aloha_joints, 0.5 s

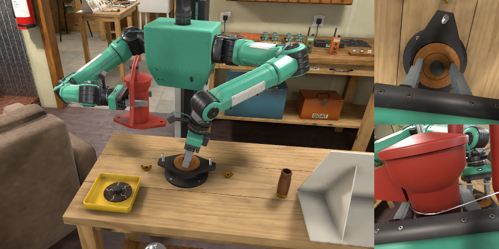R joints 59 32 -54 99 -43 51 -63, 561 26 206, -19 98 0, 98 19 -1, 68. L joints 107 41 -114 88 -67 66 140, 669 212 63, 4 -25 -97, -98 -17 0, 48. Torso joints 519. Base. Camera 1452 444 677, -83 -25 -51, -29 96 1
[1.865, 0.710, -1.994, 1.534, -1.172, 1.151, 2.445, 0.44, 1.028, 0.562, -0.938, 1.726, -0.744, 0.883, -1.098, 0.62, 0.519, 0.000, 0.000, 0.000]

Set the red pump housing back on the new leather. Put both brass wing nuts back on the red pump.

[1.945, 0.761, -1.975, 1.542, -1.114, 1.227, 2.411, 0.71, 1.042, 0.555, -0.945, 1.722, -0.750, 0.879, -1.091, 0.52, 0.521, 0.000, 0.000, 0.000]
